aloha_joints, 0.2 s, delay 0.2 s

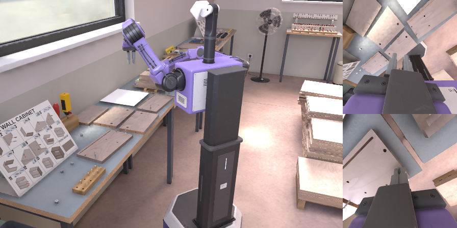R joints 104 -10 19 45 1 -72 32, 633 -68 849, 0 0 -100, 21 -98 0, 5. L joints 170 31 19 99 -3 -99 39, 461 282 1171, 1 0 -100, -22 -98 0, 19. Torso joints 740. Base. Camera -1250 957 1663, 79 -44 -42, -49 -87 1
[2.963, 0.547, 0.340, 1.729, -0.055, -1.726, 0.681, 0.20, 1.817, -0.178, 0.339, 0.789, 0.023, -1.249, 0.554, 0.05, 0.740, 0.000, 0.000, 0.000]

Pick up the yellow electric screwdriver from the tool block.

[2.962, 0.546, 0.341, 1.728, -0.053, -1.726, 0.682, 0.20, 1.832, -0.259, 0.162, 0.782, 0.237, -1.235, 1.478, 0.00, 0.739, 0.000, 0.000, -0.001]
